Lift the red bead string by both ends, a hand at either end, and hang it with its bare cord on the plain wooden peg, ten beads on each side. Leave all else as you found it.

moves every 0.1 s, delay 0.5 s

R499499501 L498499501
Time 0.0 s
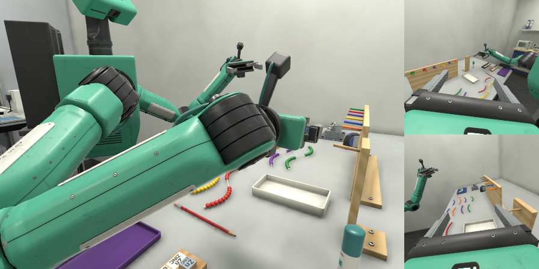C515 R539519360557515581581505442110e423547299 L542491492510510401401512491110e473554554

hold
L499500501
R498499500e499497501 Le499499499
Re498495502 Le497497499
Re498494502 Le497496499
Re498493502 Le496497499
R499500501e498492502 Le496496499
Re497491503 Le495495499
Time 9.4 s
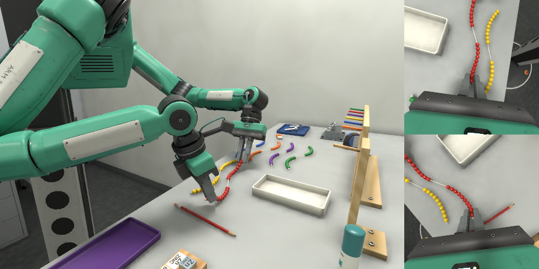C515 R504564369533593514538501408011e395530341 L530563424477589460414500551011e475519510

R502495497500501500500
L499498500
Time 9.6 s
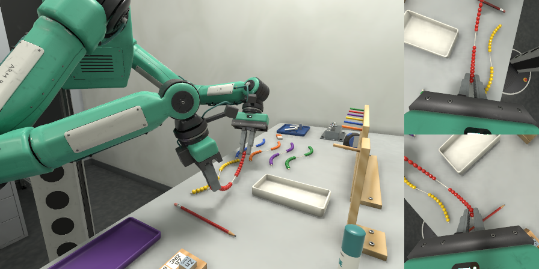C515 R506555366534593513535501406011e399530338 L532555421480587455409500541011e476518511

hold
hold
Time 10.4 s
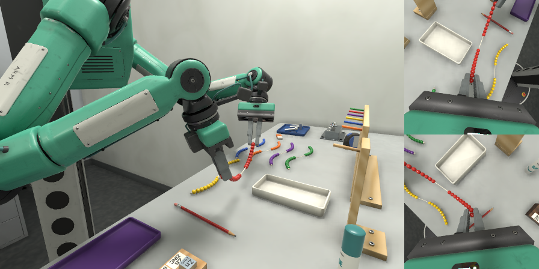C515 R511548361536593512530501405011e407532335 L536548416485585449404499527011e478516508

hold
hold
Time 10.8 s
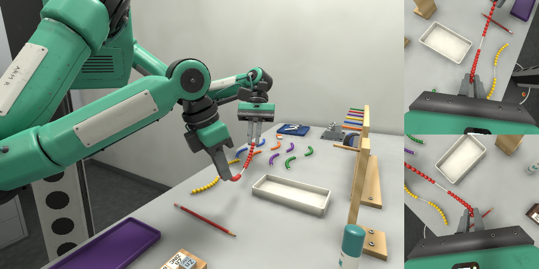C515 R511548361536593512530501405011e407532335 L536548416485585449404499527011e478516508

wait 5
Le502497503
L499499501e510486512
Le517474519
Le518470518
L499499502499500500500e517470516
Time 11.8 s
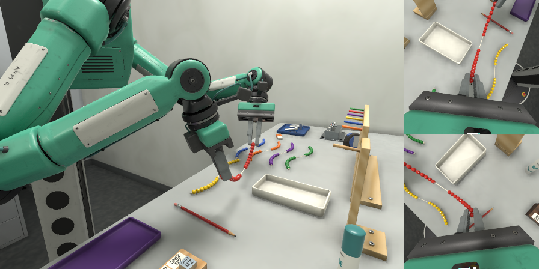C515 R511548361536593512530501405011e407532335 L536548416485585449404499527011e478516508

L499499502e516468514
Le516466510
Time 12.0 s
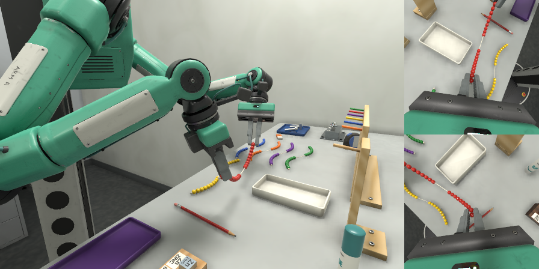C515 R511548361536593512530501405011e407532335 L536548416485585449404499527011e478516508

L500498501e514467506
R501494499 L501494500498498500500e508478506
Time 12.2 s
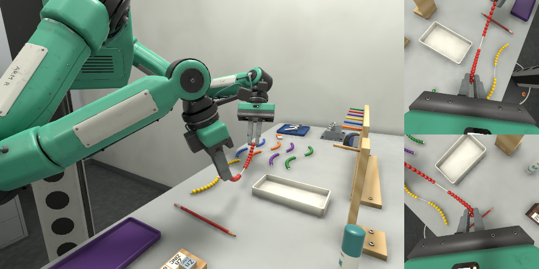C515 R511548361536593512530501405011e407532335 L536548416485585449404500528011e484507515

R504488496500500499500 L501487498496495500500
R509479490500500498500 L503478493494492499500
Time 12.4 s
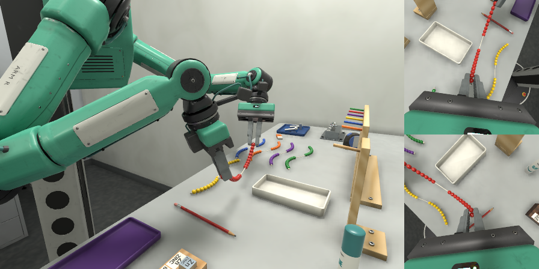C515 R511548361536593512530501405011e407532335 L536548416485585449404500528011e485504517

R514470484500500497500 L507469487491489499500
R518466479500500497500e529491475 L510465482489488500500
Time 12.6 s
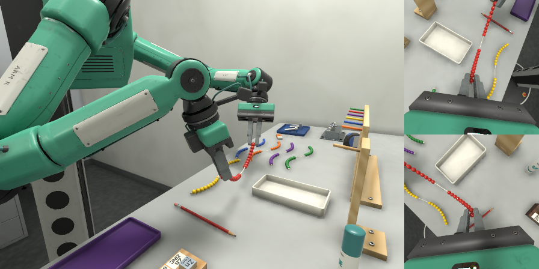C515 R511548361536593512530501405011e407532335 L536548416485585449404500528011e489496519

R522465475e530481465 L512463479489488499500
R524466473501500498500e531480468 L514464477489488499500e504490495
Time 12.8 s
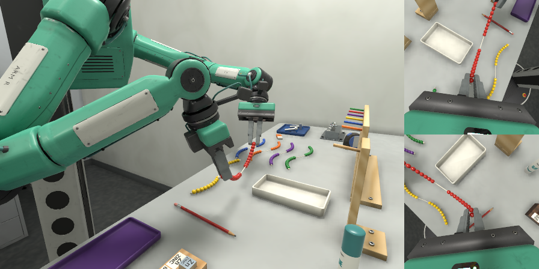C515 R511547361536593512530501405011e408532334 L537547416486584448404500526011e491491521

R525467472501500497500 L515466475489488499500e505489492
R526469471500501497500e528482476 L515469474490488499500
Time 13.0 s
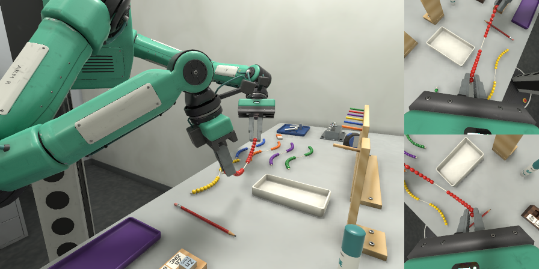C515 R513543359537592512530500405011e411532332 L537543415490582443402502521011e491490523

R527472470500501497500e523471472 L516471474490488499500
R529474469500500497500e523474476 L518473473490489499500
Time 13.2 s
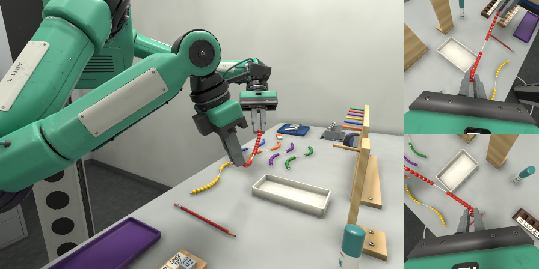C515 R518535354539591512530500405011e417530327 L540535411495577436401503511011e491489523

R531477469500500497500 L519476472490489499500
R533481469500500497500 L520480472490488499500
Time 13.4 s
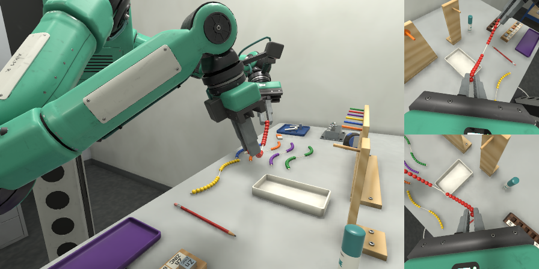C515 R523528348540591513530500405011e424525320 L543527405502571430400505502011e492487523

R534485470 L519485473490488499500
R530492474500500498500 L518492476491489499500
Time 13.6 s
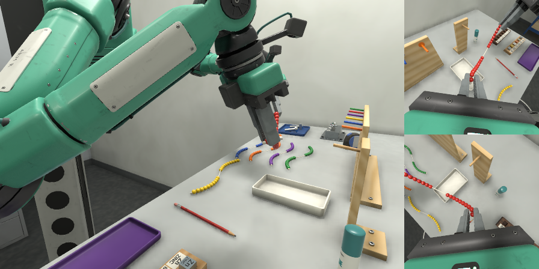C515 R530521342542590513529500404011e430522315 L547520400509566425400505492011e493485520

R523500479500500497500 L516499481492491499500
R514505487 L511505488494493499500
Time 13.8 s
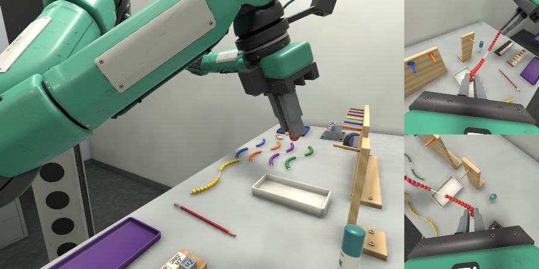C515 R537515335544589514530500404011e435516309 L552514394516560422401504483011e494484516

R507507494 L506507495497496499500
R502505499500501499500 L501505499499498499500
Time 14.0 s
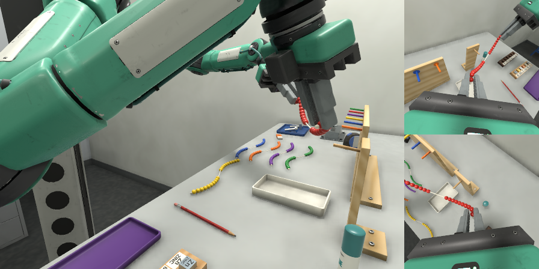C515 R546510327545588514530500405011e444510305 L558509386525552419404503472011e494483508

hold
hold
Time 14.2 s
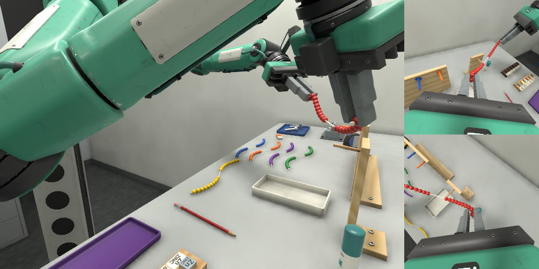C515 R552509322546588514530500405011e447509305 L561508381531548418406502466011e494484506

L499499501500500500500
hold
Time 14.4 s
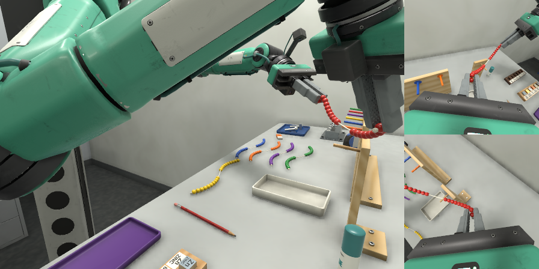C515 R556510319547587515530500405011e448508304 L565509378535544417408500461011e494486502

hold
L498498501
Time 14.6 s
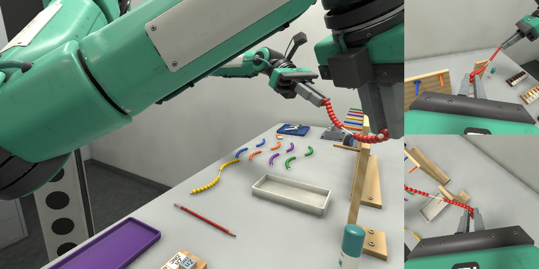C515 R557512318548587514529500404011e448509305 L565511378537543417409500460011e493487501

hold
hold
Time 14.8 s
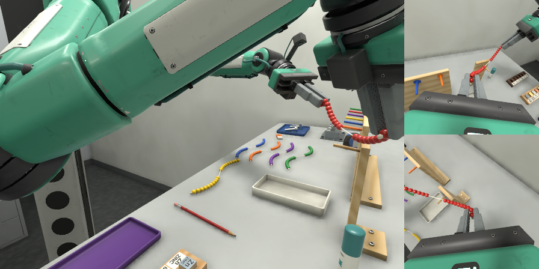C515 R557512318548587514529500404011e448509305 L565511378537543418409501459011e493487501

hold
hold
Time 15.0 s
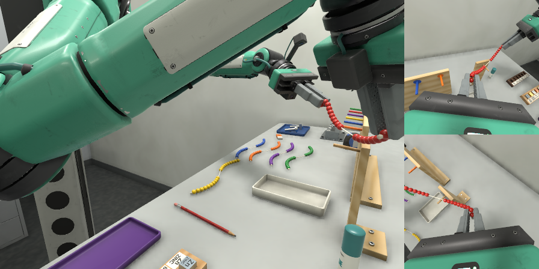C515 R557512318548587514529500404011e448509305 L566511378537543418409500459011e493487501

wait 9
R497504500500501499500 L498504501501500501500
R495509501500503499500 L498510501502500502500
R494515503501505498500 L498515500502498501500
R493520505501507497500 L497519500501496500500
R492523508500509496500 L495521499500495500500
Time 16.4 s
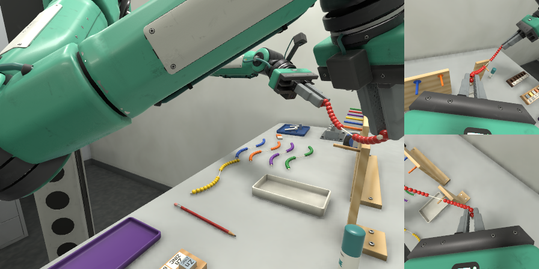C515 R557512318548587514529500404011e448509305 L566511378537543418409500459011e493487501

R493524512500510496500 L492521499500494500500
R493525516500510496500 L489521498500495499500
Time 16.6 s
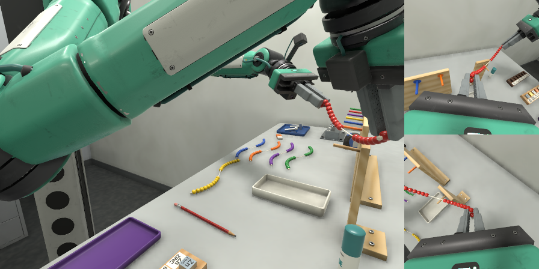C515 R556513318548586514529500404011e447510305 L566512378537544418409500459011e493487501

R493527518500509496500 L489522497500496499500
R494529518500507496500 L488522496499497500500
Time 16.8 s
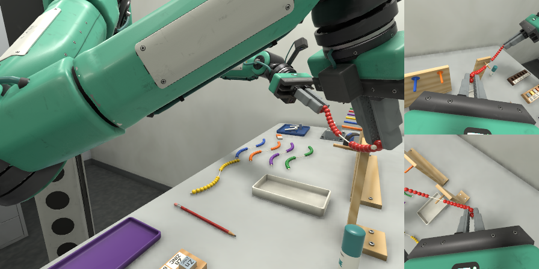C515 R555517319550586513525500403011e445512307 L566516378537545419409499458011e493488500

R496529518500505497500 L486521496499498500500
R498529517500504498500 L487520496499499499500
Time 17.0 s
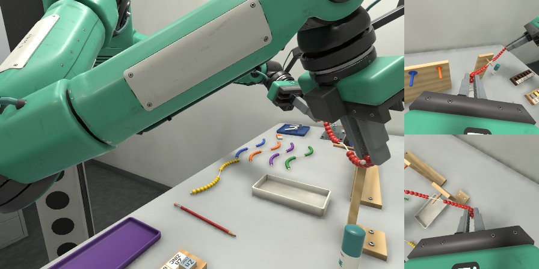C515 R554522320553584510518500402011e440516310 L565521377540546421411499455011e492490500

R500529516500503498500 L488519496498500499500
R502526513 L489515496498501499500
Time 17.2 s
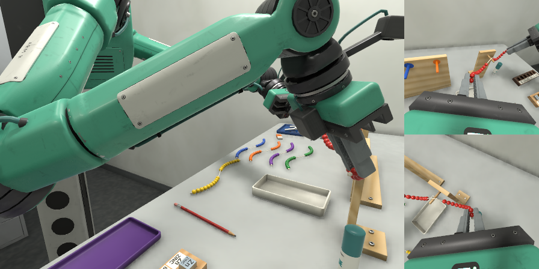C515 R553528323556582506511499401011e436521314 L563526377544545422413500451011e491493499

R504522510500501499500 L491511497498502498500
R505516507 L494507497498502498500
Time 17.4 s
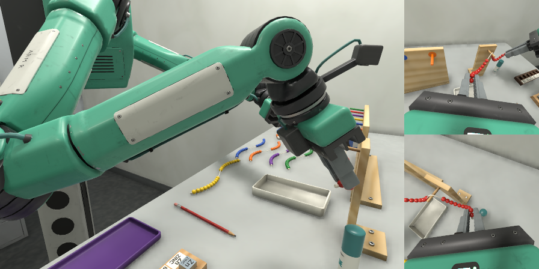C515 R552535327559581502505499400011e432525318 L561531376546545423414500449011e489498498

R504510504 L497503499498501499500
L498500500
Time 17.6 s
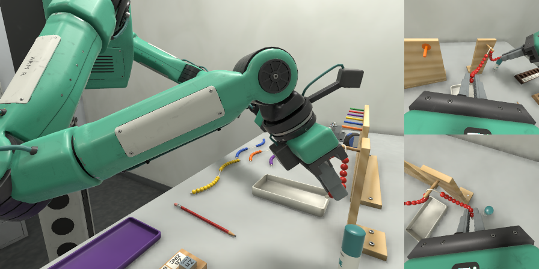C515 R551541331560580501502499400011e430529322 L559536375547544423415500448011e486502497

R499499501
hold
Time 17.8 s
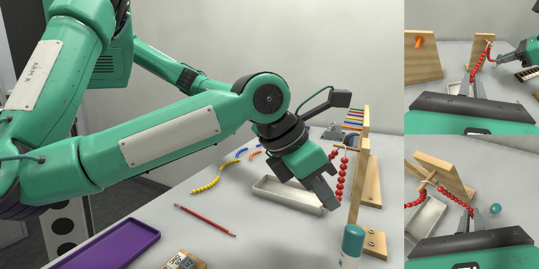C515 R552548334561579500501499400011e429531325 L557539374546543422414500449011e484506497

hold
hold
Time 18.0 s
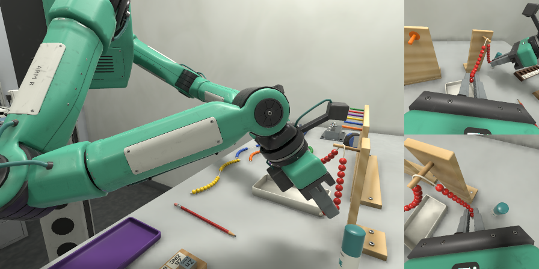C515 R554553335561579499500499400011e430533327 L555542373546540421413500450011e484507496

hold
hold
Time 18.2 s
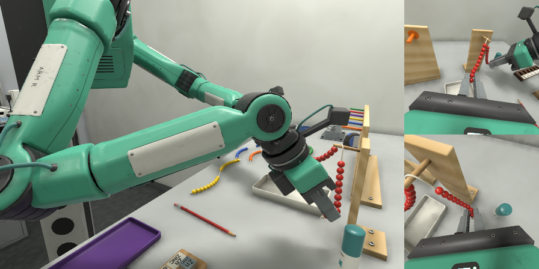C515 R554553336561579500500499400011e430533327 L556542373546540420413500450011e483507496

R499498500
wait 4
R498498501500500500523 L498499501500500500523
hold
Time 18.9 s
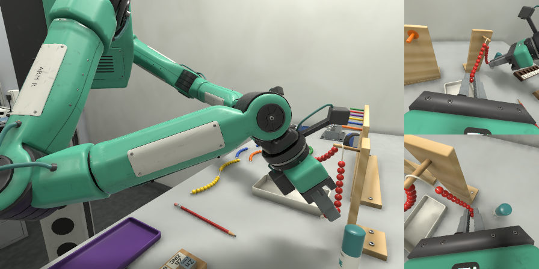C515 R554553335561579500500499400011e430533327 L555542373546540420413500450011e483507496

R499499500
hold
R498498501 L498498501
R493495503 L495495505
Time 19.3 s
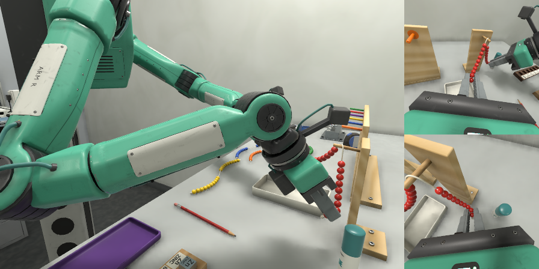C515 R554553335561579500500499400013e430533327 L555542373546540420413500450015e483507496

R486491505 L490492511
R477483509 L485486518
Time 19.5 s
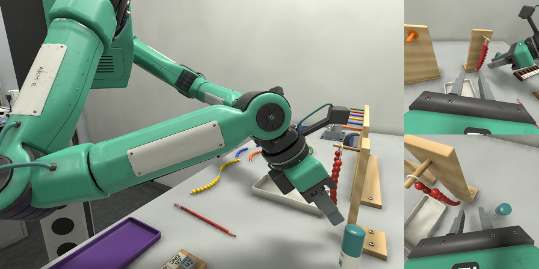C515 R554553336561579500500500400034e430533327 L555542373546540420413500450034e484507496

R471476511 L482480522502500501500e500502527
R470470510500500502500e486495498 L483478522507500504500
